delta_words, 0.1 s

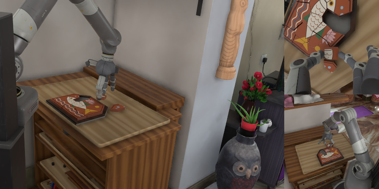R -139 628 1468, -9 99 -10, 15 11 98, 43, tips 0 -35 176, 30 111 167, 0 31 178, -30 112 166. Base. Camera 706, 4 38 92, 99 -10 0

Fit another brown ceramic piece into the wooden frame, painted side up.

R left 61 away 5 tipnear 4 cw 17 tipright 1 close 15t500503500i500500500m500495499r500500500 B500500500
